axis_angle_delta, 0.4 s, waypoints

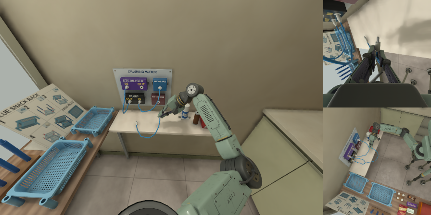R 725 -165 114, 30 58 -75, -40 -64 -66, 9. Base. Head -16 38. Camera 239 -24 564, 76 -22 -61, -28 -96 0

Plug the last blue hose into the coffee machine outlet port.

position: 6.8 0.2 0.6; rotation: 0.15 -0.38 0.91 11.7; gripper: 0.0
base: 0.0 0.0 0.0
